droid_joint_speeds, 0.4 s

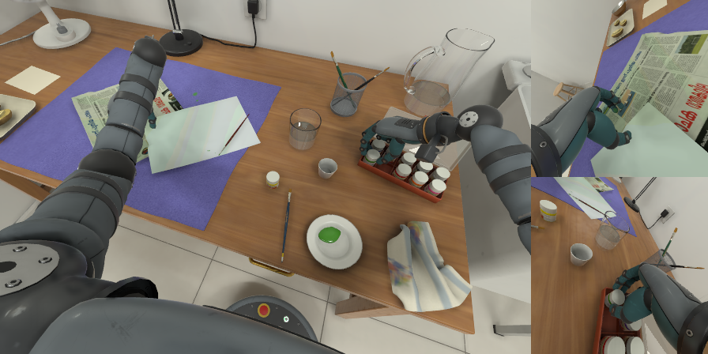R joints 60 32 -58 64 87 -59 -40, 559 -117 790, 0 7 -100, 54 84 6, 27, tips 14 24 124, 25 66 125, 5 67 125, -10 43 56, -22 42 51. L joints 45 34 -8 60 -7 -113 93, 444 490 803, -1 -1 -100, 46 -89 0, 46, tips 15 -16 124, 24 -77 125, 6 -77 125, -10 -41 66, -21 -39 60. Torso joints 653. Camera 120 23 1280, 50 17 -85, 32 -95 0

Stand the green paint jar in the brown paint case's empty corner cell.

[0.00, -0.01, 0.00, -0.01, 0.00, 0.00, -0.01, 0.61, 0.000, -0.012, 0.000, -0.001, 0.016, 0.000, 0.000, 0.014, 0.000, 0.000, -0.001, 0.008, 0.000, -0.002, 0.002, 0.00, 0.00, 0.00, 0.00, 0.00, 0.00, 0.00, 0.52, 0.000, 0.000, 0.000, 0.000, 0.000, 0.000, 0.000, 0.000, 0.000, 0.000, 0.000, 0.000, 0.000, 0.000, 0.000, 0.000]
